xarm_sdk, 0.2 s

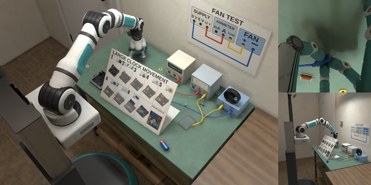R 694 214 826, 0 0 -100, 41 -91 0, 11, tips 0 -13 131, 94 -31 142, 8 11 132, -8 11 132, -96 -31 142. Base. Camera -138 -749 2051, 40 48 -78, 71 -70 -6
arm.set_servo_cartesian([694.5, 213.7, 825.8, 179.9, 0.0, 24.1])
arm.set_gripper_position(58)
arm.move_thumb(0.0, -13.4, 131.3)
arm.move_index(94.1, -30.7, 142.5)
arm.move_middle(8.1, 10.9, 132.2)
arm.move_ring(-7.7, 10.6, 132.1)
arm.move_little(-96.3, -31.2, 141.9)
base.move(0.0, 0.0, 0.0)

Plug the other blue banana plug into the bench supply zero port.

arm.set_servo_cartesian([700.5, 211.8, 809.7, 179.8, -0.3, 21.4])
arm.set_gripper_position(40)
arm.move_thumb(0.0, -11.6, 130.1)
arm.move_index(93.7, -30.6, 142.7)
arm.move_middle(7.8, 9.2, 131.3)
arm.move_ring(-7.4, 8.9, 131.2)
arm.move_little(-96.0, -31.1, 142.1)
base.move(-0.1, 0.0, 0.0)
